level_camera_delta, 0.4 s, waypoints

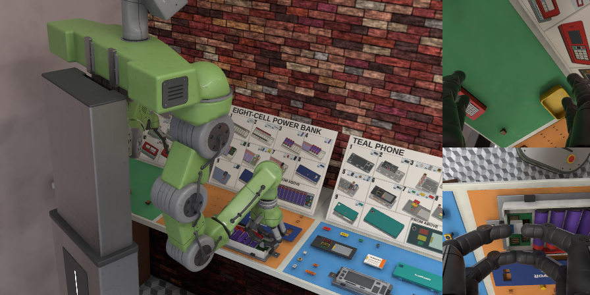R 172 992 1359, 6 99 12, -86 -1 52, 9, tips 18 -12 131, 18 13 131, -18 6 129, -18 -6 130. L -244 919 1811, 0 100 -1, 96 0 29, 126, tips 18 74 147, 18 -74 147, -18 -74 147, -18 74 147. Base. Camera 1029, 2 45 90, 100 -4 0

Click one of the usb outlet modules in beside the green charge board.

R504500498500500499491t500505497i500491495m500493496r500507496 L500500500 B500500500
